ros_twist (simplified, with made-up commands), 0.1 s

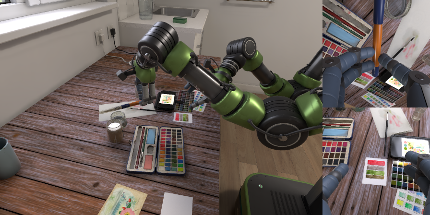R 592 13 851, 72 15 -67, 28 -95 9, 86, tips 0 -52 146, 12 51 147, -12 51 146. L 743 115 873, 9 -12 -99, 67 -73 15, 5, tips 0 12 146, 12 -11 144, -12 -9 144. Camera 559 634 1220, 19 -80 -57, -97 -25 3

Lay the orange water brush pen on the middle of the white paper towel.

right_twist: {linear: {x: 0.000, y: 0.000, z: 0.000}, angular: {x: 0.00, y: 0.00, z: 0.00}}
right_gripper: {position: 0.085}
right_thumb: {thumb_x: 0.000, thumb_y: 0.000, thumb_z: 0.000}
right_index: {index_x: 0.000, index_y: 0.000, index_z: 0.000}
right_middle: {middle_x: 0.000, middle_y: 0.000, middle_z: 0.000}
left_twist: {linear: {x: 0.047, y: -0.093, z: -0.018}, angular: {x: -0.04, y: -0.06, z: -0.63}}
left_gripper: {position: 0.000}
left_thumb: {thumb_x: 0.000, thumb_y: 0.000, thumb_z: 0.000}
left_index: {index_x: 0.000, index_y: 0.000, index_z: 0.000}
left_middle: {middle_x: 0.000, middle_y: 0.000, middle_z: 0.000}
